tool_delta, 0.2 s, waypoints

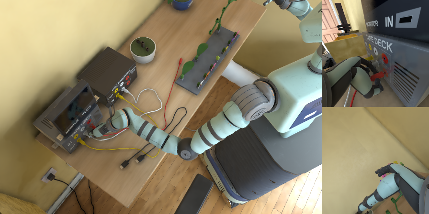R 438 857 991, -92 -12 -37, -35 -19 92, 81, tips 13 -10 103, 18 89 104, 3 90 105. L -301 1157 471, -46 80 38, 66 2 75, 4, tips 14 -26 90, 17 -47 92, 5 -37 53. Base. Camera 1182, 0 89 45, 100 0 0

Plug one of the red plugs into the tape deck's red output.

R500501500 L496501497500499499496t502491497i500510494m500500500 B500500500
